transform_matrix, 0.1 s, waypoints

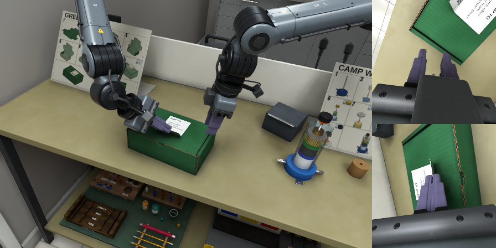R 450 -113 113, -42 60 -68, 77 -16 -62, 0. L 449 20 155, -3 -17 -99, -97 -24 7, 28. Base. Camera 1032 44 599, -78 -13 -61, -23 97 8
right matrix: 0.480 0.770 -0.421 0.450 0.784 -0.162 0.599 -0.113 0.393 -0.618 -0.681 0.113; gripper: 0.000
left matrix: 0.248 -0.968 -0.030 0.449 -0.956 -0.240 -0.169 0.020 0.157 0.071 -0.985 0.155; gripper: 0.028
base: 0.000 0.000 0.000

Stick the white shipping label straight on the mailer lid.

right matrix: 0.481 0.769 -0.420 0.450 0.784 -0.163 0.600 -0.113 0.393 -0.618 -0.681 0.114; gripper: 0.024
left matrix: 0.126 -0.992 -0.029 0.415 -0.978 -0.119 -0.171 -0.023 0.166 0.050 -0.985 0.152
